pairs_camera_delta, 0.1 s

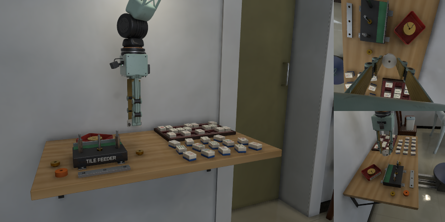R -127 26 952, -1 98 19, -36 -18 92, 55. Camera 312, 0 -98 -18

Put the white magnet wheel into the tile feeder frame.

position x=-23 y=-26 z=-42 rotation rx=-0.3 ry=+0.0 rz=-0.7 grip=-7
